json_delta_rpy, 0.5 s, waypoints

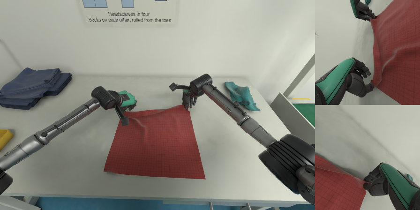R 656 -146 813, -9 0 -100, 100 2 -9, 0, tips 15 44 124, 22 53 126, 3 50 126, -13 47 122, -27 48 109. L 612 150 832, 31 29 -90, -69 73 0, 22, tips 15 -28 124, 21 -66 125, 4 -65 125, -13 -66 122, -28 -68 109. Base. Head 0 38. Camera 130 0 1324, 72 0 -69, 0 -100 0

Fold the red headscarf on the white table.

{"right": {"position": {"x": 0.1, "y": -0.1, "z": -0.1}, "thumb": {"thumb_x": 4.6, "thumb_y": 29.8, "thumb_z": -16.3}, "index": {"index_x": -3.0, "index_y": -21.5, "index_z": -9.8}, "middle": {"middle_x": 1.8, "middle_y": -11.6, "middle_z": -6.4}, "ring": {"ring_x": 0.0, "ring_y": -0.1, "ring_z": 0.0}, "little": {"little_x": 0.1, "little_y": 0.0, "little_z": 0.0}}, "left": {"position": {"x": 1.5, "y": 2.4, "z": -15.0}, "rotation": {"roll": -0.1, "pitch": 0.0, "yaw": 0.1}, "thumb": {"thumb_x": 0.1, "thumb_y": 0.1, "thumb_z": 0.0}, "index": {"index_x": 0.5, "index_y": 0.1, "index_z": 0.0}, "middle": {"middle_x": 0.0, "middle_y": 0.1, "middle_z": 0.0}, "ring": {"ring_x": 0.0, "ring_y": 0.1, "ring_z": 0.0}, "little": {"little_x": 0.1, "little_y": 0.2, "little_z": 0.0}}, "base": {"forward": 0.2, "left": 0.1, "turn_left": 0.0}}
